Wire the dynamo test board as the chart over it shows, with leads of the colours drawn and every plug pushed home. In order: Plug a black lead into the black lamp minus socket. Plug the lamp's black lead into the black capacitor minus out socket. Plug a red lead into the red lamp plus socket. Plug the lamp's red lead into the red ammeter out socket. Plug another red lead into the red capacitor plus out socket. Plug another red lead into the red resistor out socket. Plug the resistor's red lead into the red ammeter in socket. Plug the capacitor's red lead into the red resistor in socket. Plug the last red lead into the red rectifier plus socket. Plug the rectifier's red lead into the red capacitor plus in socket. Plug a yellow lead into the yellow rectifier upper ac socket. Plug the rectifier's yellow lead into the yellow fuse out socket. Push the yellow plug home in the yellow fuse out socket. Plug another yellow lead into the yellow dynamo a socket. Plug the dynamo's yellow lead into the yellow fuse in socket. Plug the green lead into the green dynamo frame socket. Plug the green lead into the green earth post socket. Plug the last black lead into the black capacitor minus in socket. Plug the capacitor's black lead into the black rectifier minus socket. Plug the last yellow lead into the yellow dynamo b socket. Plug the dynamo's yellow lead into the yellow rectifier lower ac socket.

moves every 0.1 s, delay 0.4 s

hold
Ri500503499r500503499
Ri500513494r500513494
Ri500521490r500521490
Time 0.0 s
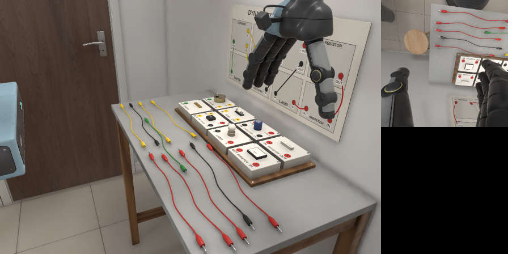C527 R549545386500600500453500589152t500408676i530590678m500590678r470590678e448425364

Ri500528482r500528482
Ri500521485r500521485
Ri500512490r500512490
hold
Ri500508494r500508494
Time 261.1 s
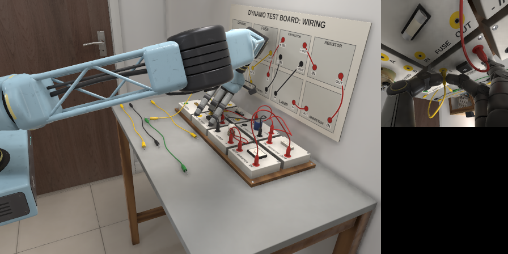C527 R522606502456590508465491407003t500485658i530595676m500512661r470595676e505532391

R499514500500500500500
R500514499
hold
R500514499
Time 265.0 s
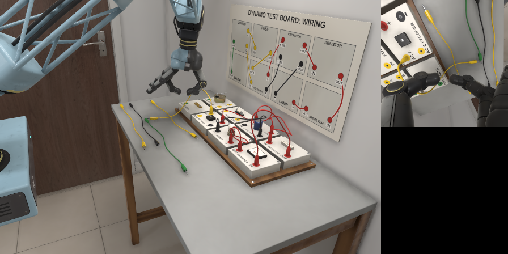C527 R492593507492599507401491509017t500478658i530625657m500520660r470623658e482483394

R474518505492533506500
R475519505493532507500
R478517504494527507500
R482515503496522506500
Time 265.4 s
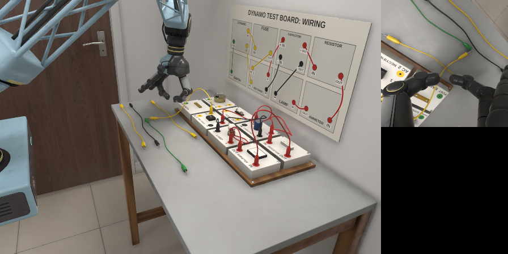C527 R480601510488599498418492557017t500478658i530625657m500520660r470623658e475479407

R489515502498514504500
R495515500500507502500
R498510500500502501500
hold
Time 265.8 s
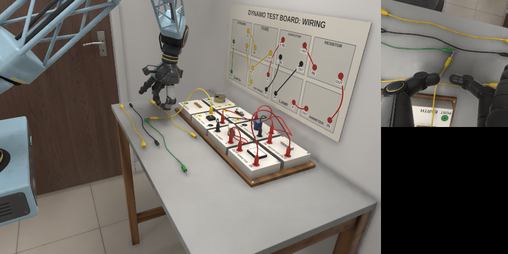C527 R471607512478597495448493585017t500478658i530625657m500520660r470623658e474482416

hold
hold
R495505499500505500500
R489511499500509500500
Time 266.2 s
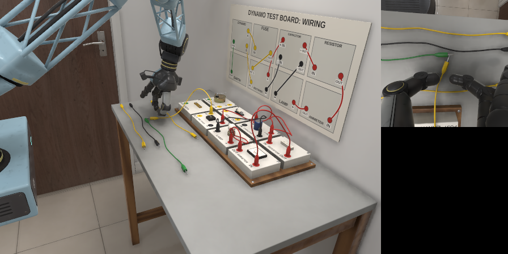C527 R467613512474596496461493592017t500478658i530625657m500520660r470623658e475484418

R489513499500508500500
R493512499500506500500
R497512499
R499510499
R500506500
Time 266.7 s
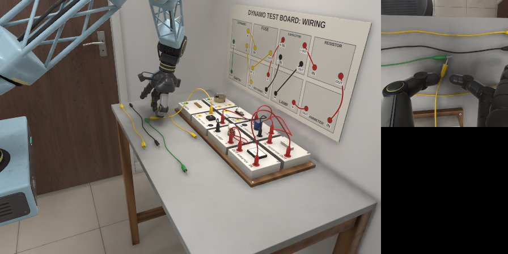C527 R465616512473596498467493594017t500478658i530625657m500520660r470623658e474484418

hold
hold
hold
R500499500t500503501m500496500
